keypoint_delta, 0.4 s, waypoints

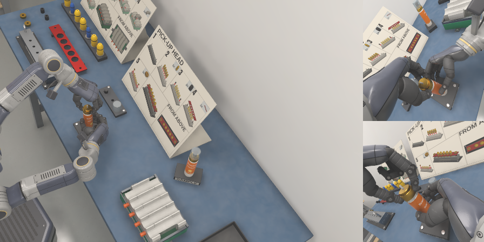R -160 1330 898, -53 29 79, 83 0 56, 28, tips 15 25 124, 21 68 125, 3 69 125, -13 67 122, -28 65 109. L -162 1273 901, 0 100 1, -99 0 11, 24, tips 16 -26 124, 23 -67 125, 5 -65 125, -10 -41 58, -21 -41 53. Base. Camera 2268, 12 82 57, 99 -14 0

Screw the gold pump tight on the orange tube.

R500501500512499509487499492t500520494i500489497m501493498r500496499l500500500 L501502499528500518471500479t502464485i498519494m500517493r500498498l500499498 B500500500
